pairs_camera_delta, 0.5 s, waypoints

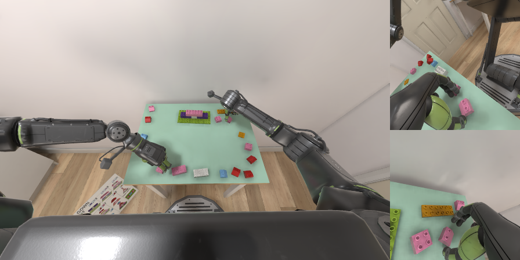R 194 -80 732, 2 59 81, 58 -66 47, 51, tips 15 14 124, 23 80 125, 6 80 126, -10 40 66, -22 39 59. L -156 154 555, 0 58 82, -95 -26 19, 46, tips 15 -17 124, 24 -77 126, 7 -77 125, -10 -40 66, -21 -39 60. Base. Head -1 55. Camera 1347, 0 -57 -82

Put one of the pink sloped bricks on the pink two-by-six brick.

R: position x=+1 y=+13 z=+20 rotation rx=+0.7 ry=+0.0 rz=+0.1 grip=-19 thumb thumb_x=+0 thumb_y=+9 thumb_z=+0 index index_x=+0 index_y=-10 index_z=+0 middle middle_x=+0 middle_y=-12 middle_z=+0 ring ring_x=+0 ring_y=+0 ring_z=+0 little little_x=+1 little_y=+0 little_z=+0 | L: position x=+0 y=+0 z=+0 thumb thumb_x=+1 thumb_y=+0 thumb_z=+0 index index_x=+0 index_y=+0 index_z=+0 ring ring_x=+0 ring_y=+0 ring_z=+0 little little_x=+0 little_y=+0 little_z=+0 | base forward=+0 left=+0 turn_left=+0.0 | head pan=-0.1 tilt=-0.1
